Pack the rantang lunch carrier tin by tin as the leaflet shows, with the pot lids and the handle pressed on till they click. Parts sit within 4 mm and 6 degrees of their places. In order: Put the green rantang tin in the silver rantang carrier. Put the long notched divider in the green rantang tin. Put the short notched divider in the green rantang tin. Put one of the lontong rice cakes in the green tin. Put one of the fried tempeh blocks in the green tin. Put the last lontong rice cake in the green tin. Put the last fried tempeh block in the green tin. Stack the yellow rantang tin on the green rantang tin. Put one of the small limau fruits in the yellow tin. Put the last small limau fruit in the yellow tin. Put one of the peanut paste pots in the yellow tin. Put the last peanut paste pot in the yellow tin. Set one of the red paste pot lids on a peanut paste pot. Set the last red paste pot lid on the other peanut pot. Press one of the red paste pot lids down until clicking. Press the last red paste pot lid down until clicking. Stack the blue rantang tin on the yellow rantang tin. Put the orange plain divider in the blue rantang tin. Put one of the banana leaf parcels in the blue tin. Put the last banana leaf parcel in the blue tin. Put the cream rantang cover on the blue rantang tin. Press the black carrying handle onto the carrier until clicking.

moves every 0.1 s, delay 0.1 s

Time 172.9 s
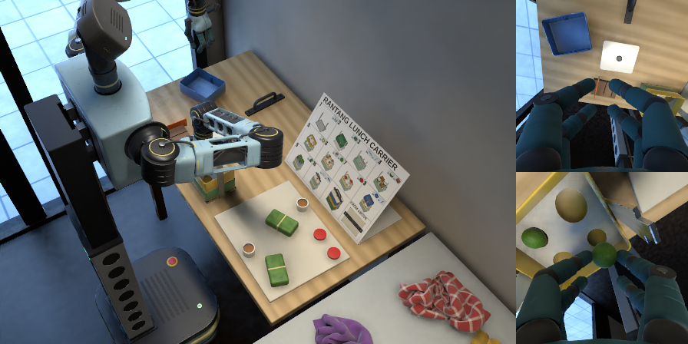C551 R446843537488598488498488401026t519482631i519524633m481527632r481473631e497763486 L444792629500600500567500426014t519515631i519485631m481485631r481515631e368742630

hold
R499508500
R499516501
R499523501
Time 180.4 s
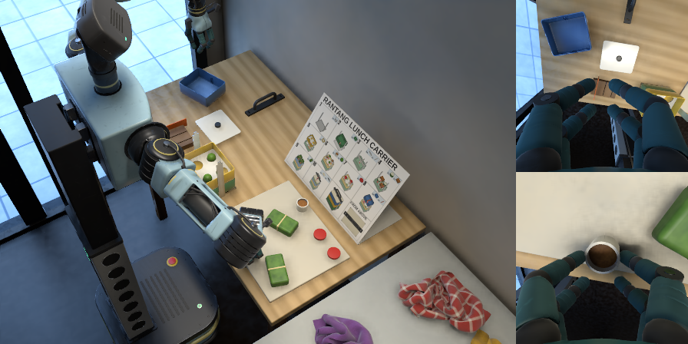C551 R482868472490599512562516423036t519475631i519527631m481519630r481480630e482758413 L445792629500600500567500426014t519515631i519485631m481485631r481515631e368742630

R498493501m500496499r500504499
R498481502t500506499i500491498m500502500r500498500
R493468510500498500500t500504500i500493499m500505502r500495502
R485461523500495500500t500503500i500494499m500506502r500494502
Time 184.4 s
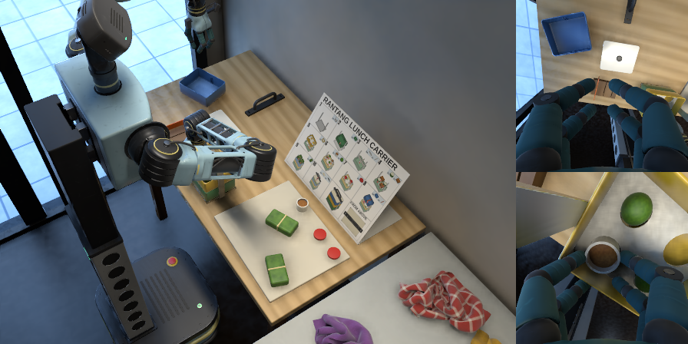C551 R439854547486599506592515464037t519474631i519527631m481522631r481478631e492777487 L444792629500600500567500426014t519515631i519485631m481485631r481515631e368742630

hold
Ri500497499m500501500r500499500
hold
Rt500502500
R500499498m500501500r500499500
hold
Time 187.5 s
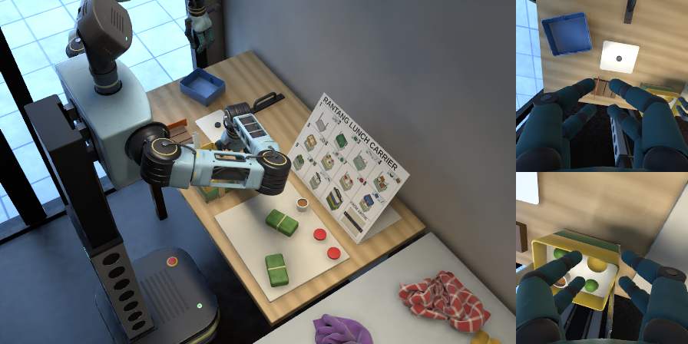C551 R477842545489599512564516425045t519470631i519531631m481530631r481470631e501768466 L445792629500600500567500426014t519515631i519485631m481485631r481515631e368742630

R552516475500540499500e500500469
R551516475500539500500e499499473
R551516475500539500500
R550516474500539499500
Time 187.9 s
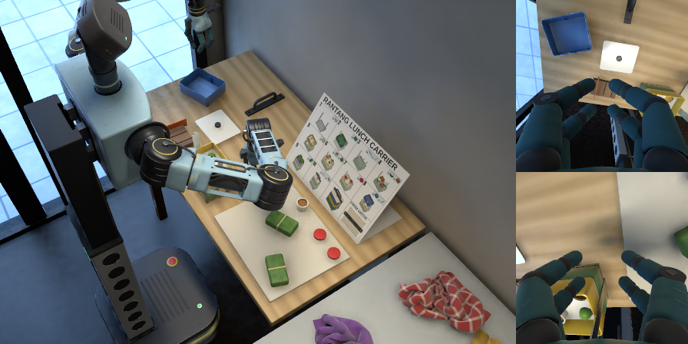C551 R495848537496599515523516404045t519470631i519531631m481530631r481470631e500768456 L445792629500600500567500426014t519515631i519485631m481485631r481515631e368742630

R550516474500540499500
R549516475500540499500
R549516475500540500500
R549516476500539499500
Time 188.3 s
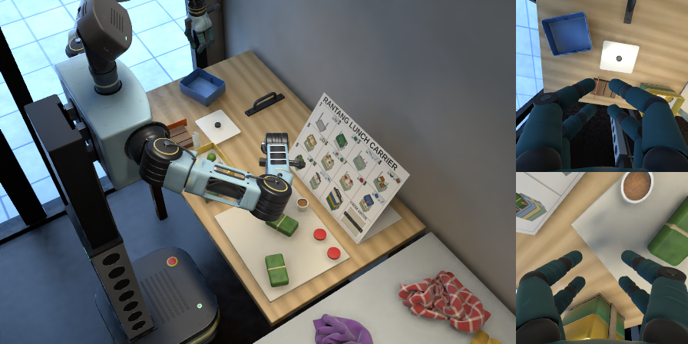C551 R512854528503599515477516404045t519470631i519531631m481530631r481470631e499769450 L445792629500600500567500426014t519515631i519485631m481485631r481515631e368742630

R545514477500536499500
R538512481500531499500
R524508487500520499500
hold
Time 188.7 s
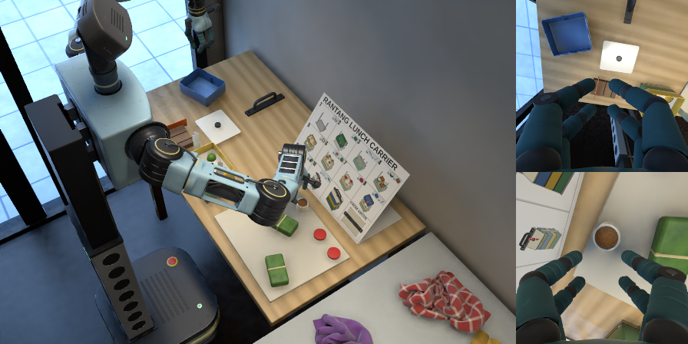C551 R526859522509599513443516420045t519470631i519531631m481530631r481470631e498771449 L445792629500600500567500426014t519515631i519485631m481485631r481515631e368742630

R503500498
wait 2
R499499499500500500500
hold
R498504499t500496500i500504500m500505500r500495500
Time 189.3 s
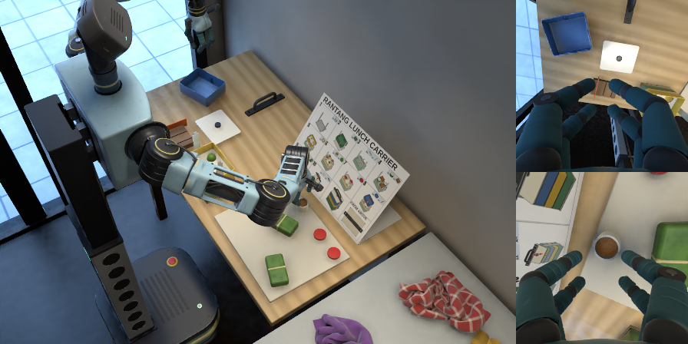C551 R527859521510599513441516421045t519470631i519531631m481530631r481470631e498771449 L445792629500600500567500426014t519515631i519485631m481485631r481515631e368742630

R498511500
R497517500r500496500
R498520500
R498519499
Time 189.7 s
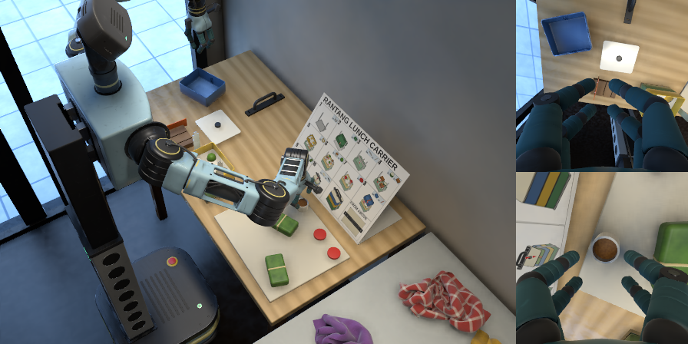C551 R527864521509599513441516421052t519466631i519534631m481534631r481466631e498773451 L445792629500600500567500426014t519515631i519485631m481485631r481515631e368742630

R499516499
R499511499
hold
hold
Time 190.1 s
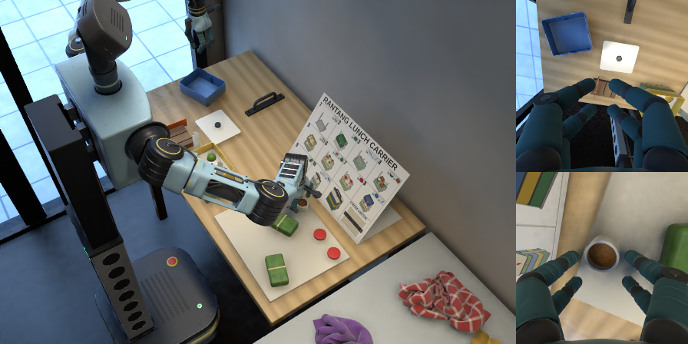C551 R527868521509599513441516421052t519466631i519534631m481534631r481466631e497776452 L445792629500600500567500426014t519515631i519485631m481485631r481515631e368742630

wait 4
R499499500
hold
hold
Rt500505500i500495500m500495500r500505500
hold
Ri500495500r500505500
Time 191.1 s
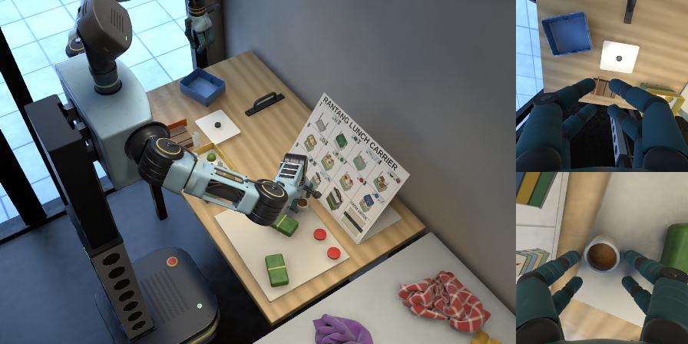C551 R526868521510599513441516421047t519469631i519532631m481532631r481468631e497776452 L445792629500600500567500426014t519515631i519485631m481485631r481515631e368742630

Rt500505500i500495500m500495500r500505500
Rt500505500i500495500m500495500r500505500
Rt500501500i500497500m500497500r500503500
Rt500504499i500492498m500492498r500508498
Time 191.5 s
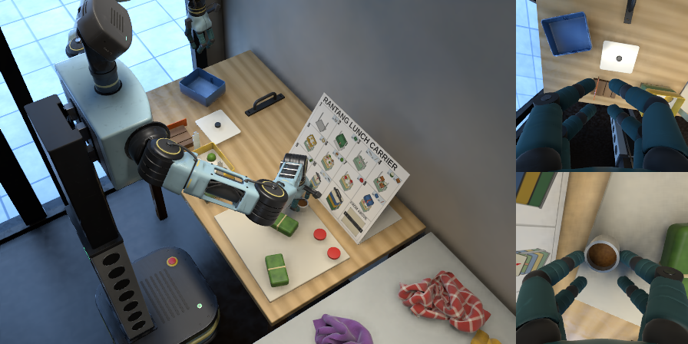C551 R526868521510599513441516421039t519473631i519528631m481527631r481473631e497776452 L445792629500600500567500426014t519515631i519485631m481485631r481515631e368742630

Rt500507498i500487497m500489497r500512497
R499493500t500509498i500486497m500488497r500512497
R498481500500501500500t500510498i500486497m500490498r500510498
R491468503500505500500
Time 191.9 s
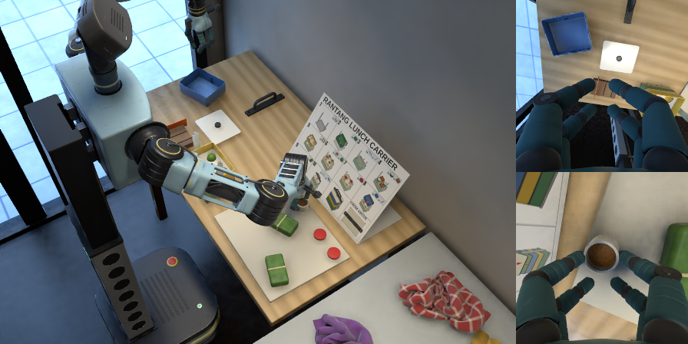C551 R526866522510599513441516421035t519474630i519526631m481516628r481485628e497775451 L445792629500600500567500426014t519515631i519485631m481485631r481515631e368742630

R479459508500512500500t500508499i500487497m500498500r500502500e506483493
R465458514500520500500t500505499i500490497m500503501r500497501
R456461519499526500500t500504500i500492498m500506502r500494502
R449466522499530501500t500503500i500494499m500507502r500493502
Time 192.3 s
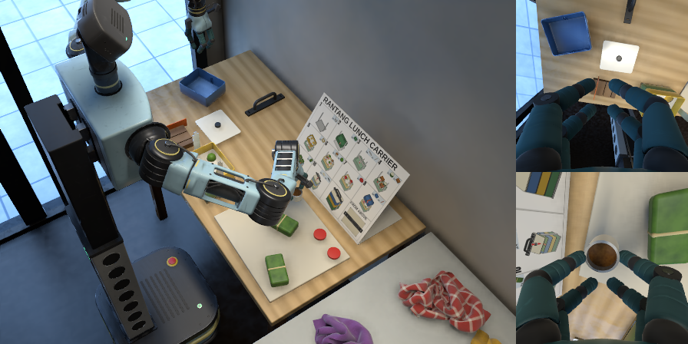C551 R517853526513599511427517434036t519474631i519526631m481515629r481485629e499770449 L445792629500600500567500426014t519515631i519485631m481485631r481515631e368742629

R447470524500532501500i500495499m500506502r500494502
R445473525500533501500t500502499i500496499m500505501r500495501
R445475524500533501500
R444476524500533501500i500496499m500503500r500497500
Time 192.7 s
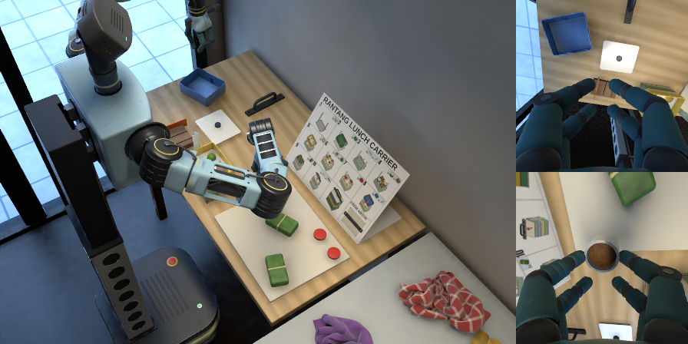C551 R499843534515599506407516466037t519474631i519527631m481522630r481479630e499771456 L445792629500600500567500426014t519515631i519485631m481485631r481515631e368742630

R444477524500533500500m500501500r500499500
R444479524500533500500t500506499i500491498m500496499r500504499
R445481524499532500500t500509498i500486496m500490497r500510497
R446488523500531501500t500510498i500485496m500490497r500510497
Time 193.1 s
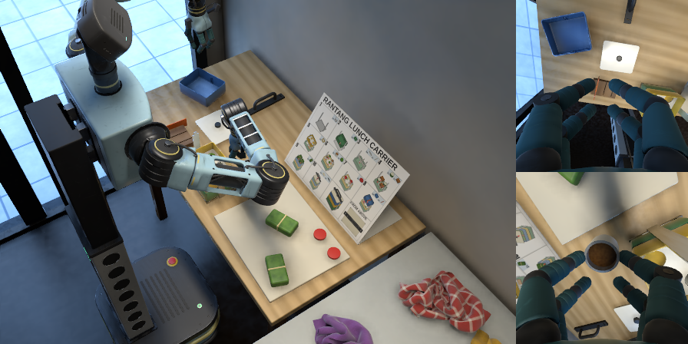C551 R481835542516599500401516504036t519475631i519526631m481519630r481481630e498775471 L444792629500600500567500426014t519515631i519485631m481485631r481515631e368742630

R448496521500530501500t500509498m500493498
R458508516500525501500t500506499i500489497m500500501r500500501e482515535
R472521510500517500500t500505500i500491499m500504502r500496502e485513523
R486524505t500504500i500493499m500506502r500494502
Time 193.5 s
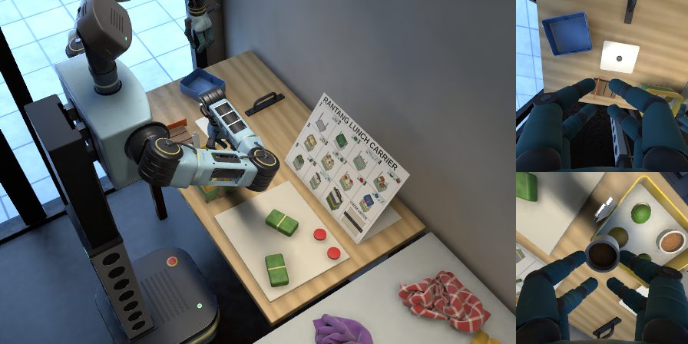C551 R466837549515599494407516533036t519475631i519526631m481515629r481486629e492780483 L444792629500600500567500426014t519515631i519485631m481485631r481515631e368742630

R494517500501503500500t500503499i500494499m500506501r500494501
Rt500503499i500494499m500505501r500495501
Ri500495499m500504501r500496501
Rt500502500r500497501
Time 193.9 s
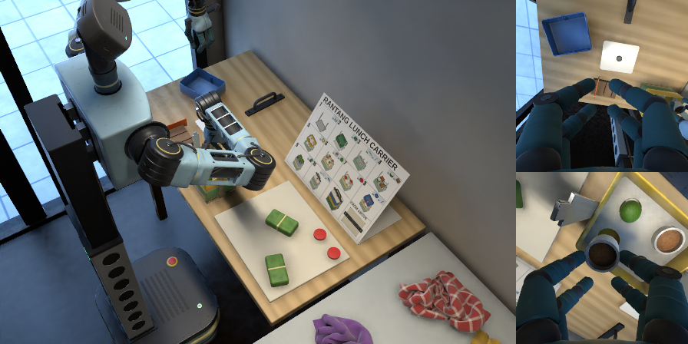C551 R464841549515599494408516536036t519474631i519527631m481521630r481480630e490782484 L445792629500600500567500426014t519515631i519485631m481485631r481515631e368742630

Ri500496499m500502500
R500503499m500502500r500498500
R500510500
R500517500
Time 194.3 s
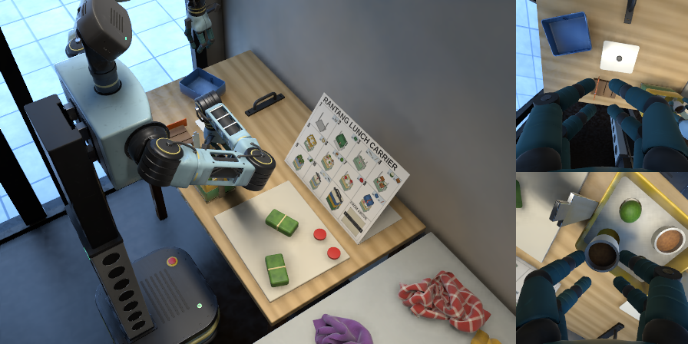C551 R464842549515599494408516536037t519474631i519527631m481523630r481477631e490782484 L444792629500600500567500426014t519515631i519485631m481485631r481515631e368742630

R500520499
R500520498t500504499i500494499m500498500r500502500
R500519499t500505499i500492498m500496499r500504499
R499517498
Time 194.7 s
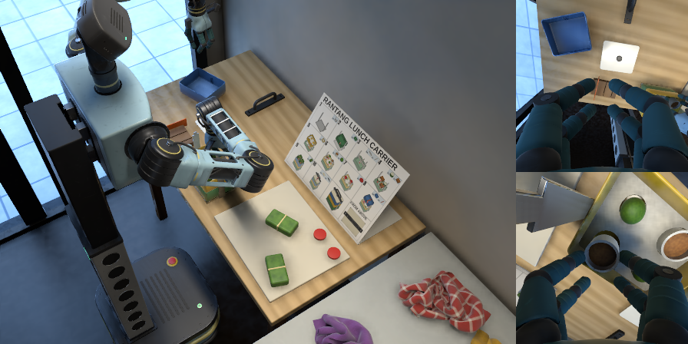C551 R464849549515599494408516536037t519474631i519527631m481522630r481478630e489785484 L444792629500600500567500426014t519515631i519485631m481485631r481515631e368742630

R499514499m500498499r500502499
R499510499t500503499i500494499m500501500r500499500
Rm500502501
Ri500495500r500498501
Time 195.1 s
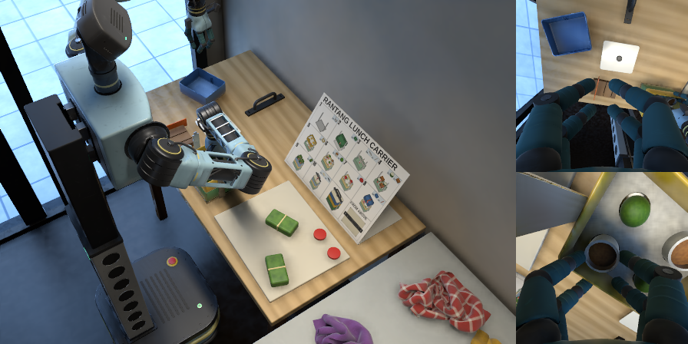C551 R464854549515599494408516536036t519474631i519527631m481521630r481480630e488786484 L444792629500600500567500426014t519515631i519485631m481485631r481515631e368742630

R500500498t500503500i500495499
Rt500504500i500493499m500499500r500501500
Rr500501500
Rt500503500i500494499m500500499r500500499
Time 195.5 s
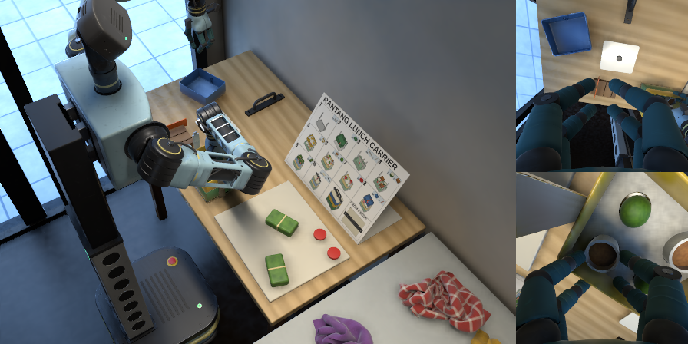C551 R464854549515599494408516536036t519474631i519527632m481521630r481479630e488786484 L444792629500600500567500426014t519515631i519485631m481485631r481515631e368742630

Rt500503499i500495499m500501500r500499500
Rr500498500
Rt500502499i500496499m500502501
hold
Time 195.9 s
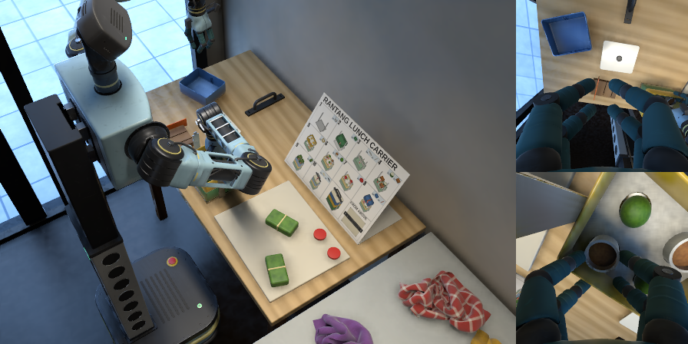C551 R464854549515599494408516536037t519474631i519527632m481523631r481478630e488786484 L444792629500600500567500426014t519515631i519485631m481485631r481515631e368742630

hold
Rt500501500i500498500
Rt500501500i500500501m500499500r500501500
Rt500498500i500502500m500501500r500498500
Rt500496500i500504500m500504500r500496500
hold
Rt500498500m500505500r500495500
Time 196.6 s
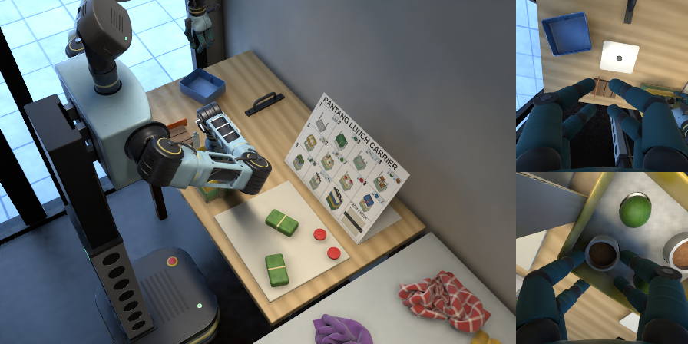C551 R464854549515599494408516536042t519471631i519529632m481525631r481476630e488786484 L444792629500600500567500426014t519515631i519485631m481485631r481515631e368742630

Ri500501499m500504500r500496500
Ri500500499r500496501
Ri500499499m500502500
hold
R500500498m500501500
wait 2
R500488499
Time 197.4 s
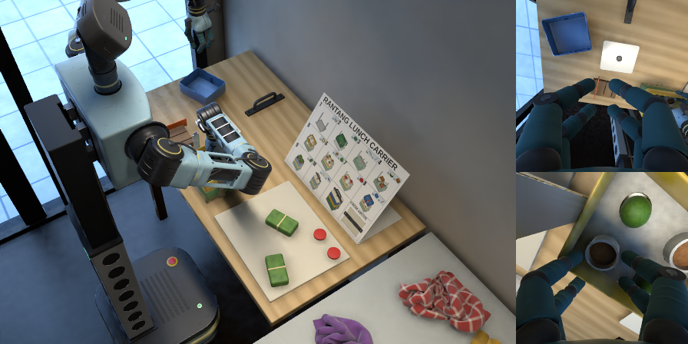C551 R464854549515599494408516536044t519470631i519530631m481530631r481470631e488786484 L444792629500600500567500426014t519515631i519485631m481485631r481515631e368742630

R501476498500500501500
R506467496501498502500
R515468492501496504500
R531474485501490504500
